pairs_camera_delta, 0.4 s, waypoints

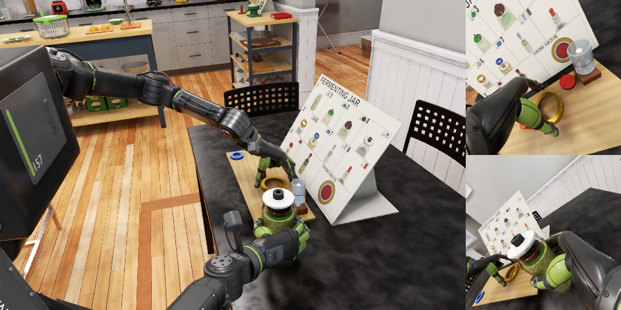R 103 152 767, 8 -24 97, 100 -2 -9, 69, tips 15 6 124, 20 89 126, 5 90 126, -13 91 122, -28 87 109. L 121 75 1006, 7 87 49, -96 19 -20, 92, tips 15 5 125, 24 -100 126, 6 -103 126, -10 -40 66, -21 -39 59. Base. Camera 610, -7 -87 -50

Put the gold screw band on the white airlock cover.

R: position x=+0 y=+0 z=+0 rotation rx=+0.1 ry=-0.1 rz=+0.1 grip=-15 thumb thumb_x=+1 thumb_y=+27 thumb_z=-3 index index_x=-1 index_y=-13 index_z=+0 middle middle_x=+0 middle_y=-8 middle_z=+0 ring ring_x=+0 ring_y=-4 ring_z=+0 little little_x=+0 little_y=+1 little_z=+0 | L: position x=+1 y=+10 z=+7 rotation rx=+0.0 ry=+0.0 rz=-0.1 grip=-18 thumb thumb_x=+0 thumb_y=-8 thumb_z=+0 index index_x=+0 index_y=+9 index_z=+0 middle middle_x=+0 middle_y=+15 middle_z=+0 ring ring_x=+0 ring_y=+0 ring_z=+0 little little_x=+0 little_y=+0 little_z=+0 | base forward=+0 left=+0 turn_left=+0.0
